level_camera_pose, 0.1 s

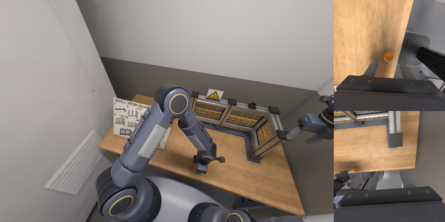R 536 438 235, 0 100 0, 96 0 -30, 60. L 182 740 220, 0 100 0, -22 0 -98, 60. Base. Camera 838, 0 75 66, 100 0 0
R634609309500600500596500470060 L545685305500600500478500402060 B500500500

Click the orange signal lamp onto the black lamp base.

L545688305
